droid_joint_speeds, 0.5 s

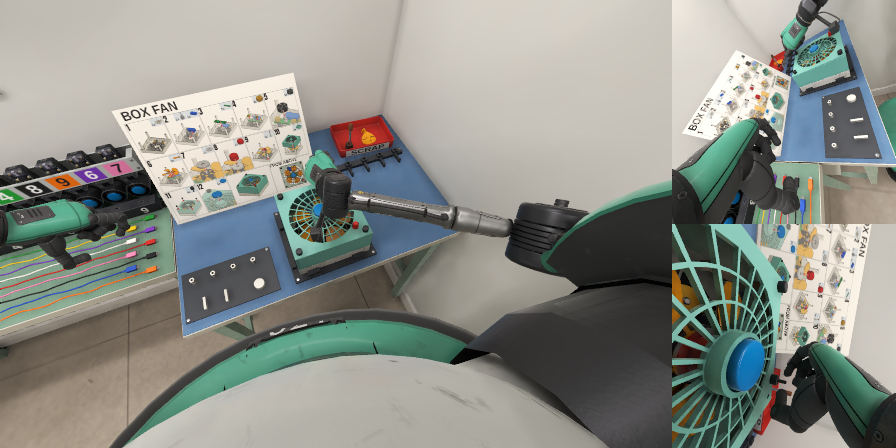R joints 32 34 -66 102 -15 -65 16, 511 -128 920, 50 -57 -65, 75 66 0, 10, tips 18 29 106, 18 65 108, 6 43 75, -10 40 66, -21 39 60. L joints 86 90 -108 107 115 -41 -54, 388 347 987, -1 -1 -100, -59 81 0, 32, tips 15 -15 108, 15 -80 110, 7 -43 74, -10 -40 66, -22 -39 59. Torso joints 392. Base. Head -15 59. Camera 72 -17 1435, 49 -13 -86, -26 -97 0

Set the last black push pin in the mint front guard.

[0.01, -0.01, -0.05, -0.06, -0.03, 0.03, 0.06, 0.89, 0.000, 0.000, 0.000, 0.000, 0.000, 0.000, 0.000, 0.000, 0.000, 0.000, 0.000, 0.000, 0.000, 0.000, 0.000, 0.00, 0.00, 0.00, 0.00, 0.00, -0.01, 0.00, 0.66, 0.000, 0.000, 0.000, 0.000, 0.000, 0.000, 0.000, 0.000, 0.000, 0.000, 0.000, 0.000, 0.000, 0.000, 0.000, -0.002, 0.000, 0.000, 0.000, 0.00, 0.00]
